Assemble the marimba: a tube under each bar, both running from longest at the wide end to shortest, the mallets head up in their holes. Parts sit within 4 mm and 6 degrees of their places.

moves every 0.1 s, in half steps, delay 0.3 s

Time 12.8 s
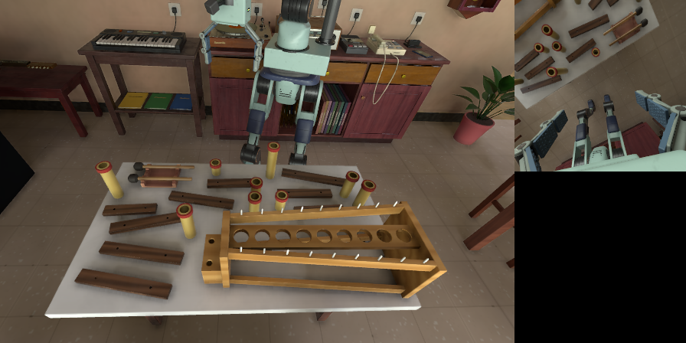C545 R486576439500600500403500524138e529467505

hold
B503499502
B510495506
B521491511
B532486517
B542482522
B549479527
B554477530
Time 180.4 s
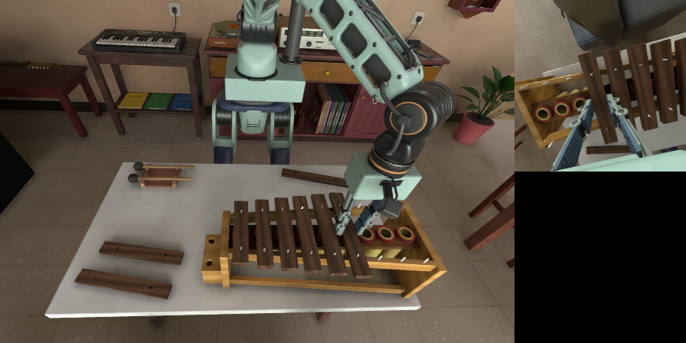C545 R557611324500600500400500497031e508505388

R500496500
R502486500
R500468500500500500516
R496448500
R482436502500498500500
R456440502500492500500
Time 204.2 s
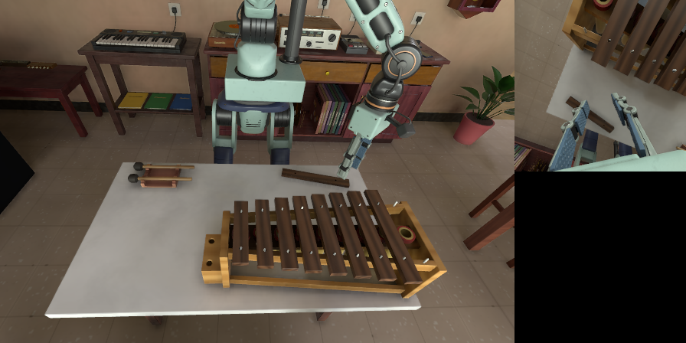C545 R570610371498600498427497431052e509486403

R484550564502464500500e509510489
R484554562502462500500
R485562556502466500500
R488564547502472500500
R491560535502480500500
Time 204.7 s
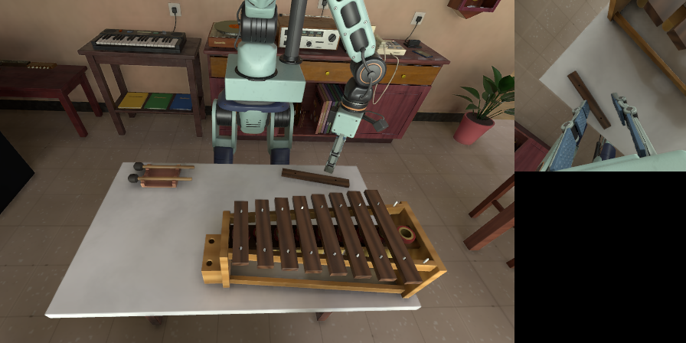C545 R565624392500600499458499409052e510486403

R494552521500488500500
R497538510
R500520504
R500508500500500500500
hold
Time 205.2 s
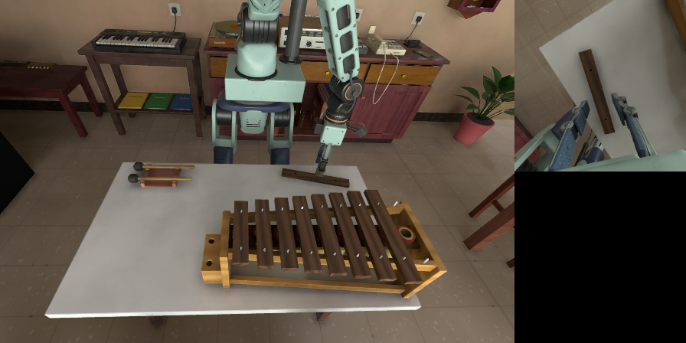C545 R562641403500600500480500402052e521493398

hold
R500500500
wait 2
R498510502
R498522502
R500530502e517524484
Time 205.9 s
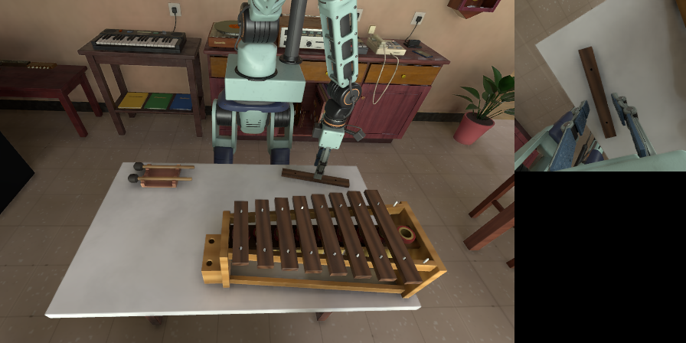C545 R562643403500600500481500402052e523495398

R500534502e517528484
R500528502e517522488
R500518500500500500470e512512495
hold
R500504500
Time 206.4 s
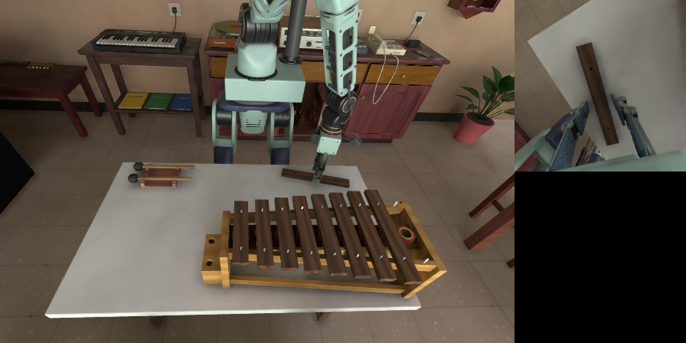C545 R561649404500600500481500402052e526499395

hold
hold
hold
hold
hold
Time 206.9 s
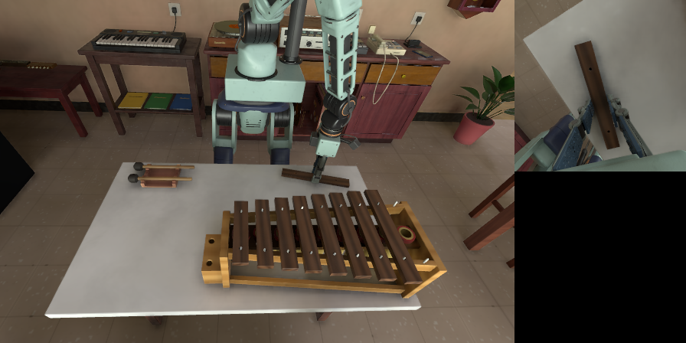C545 R561652404500600500481500402031e528501394

R500488500
R500470500
R500442500500504500500
R500418500500508500500
R500402500500516500500
R500398498502526500500e430438549
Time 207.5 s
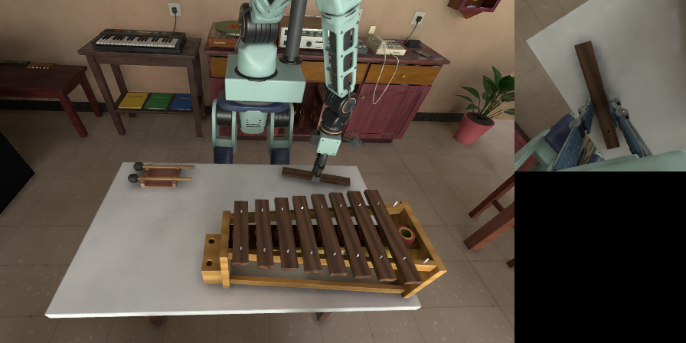C545 R561649404500600500481500402031e526499395

R506402483502534500500e436452542
R513412465502538500500e451466535
R523424446500540500500e468482523
R528436431500538500500e483494508
R531448423500538500500e495504494
